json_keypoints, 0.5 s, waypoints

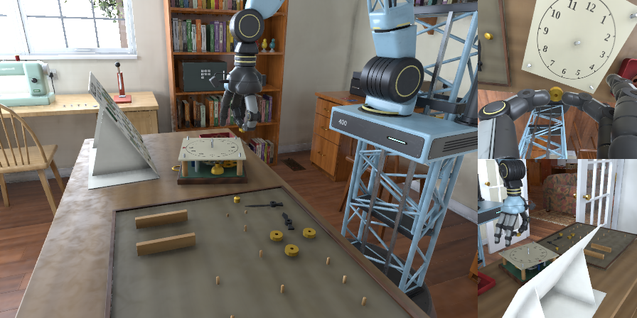R 506 -113 140, 1 0 -100, -7 -100 0, 17, tips 0 -24 158, 30 94 176, 0 17 160, -30 95 176. Base. Camera 912 663 396, -42 -83 -38, -89 45 2
{"arm": {"points": [505.3, -113.2, 260.2, 507.5, -94.5, 140.2, 504.9, -131.8, 140.2], "thumb": [0.0, -23.7, 158.2], "index": [30.3, 93.9, 176.3], "middle": [0.0, 17.0, 160.2], "ring": [-30.3, 95.0, 176.1]}, "base": [0.0, 0.0, 0.000]}

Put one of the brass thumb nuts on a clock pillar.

{"arm": {"points": [489.2, -197.6, 240.1, 490.7, -186.9, 120.1, 489.1, -209.9, 120.2], "thumb": [0.0, -17.6, 155.1], "index": [30.3, 94.0, 176.2], "middle": [0.0, 7.1, 155.2], "ring": [-30.3, 95.1, 176.1]}}
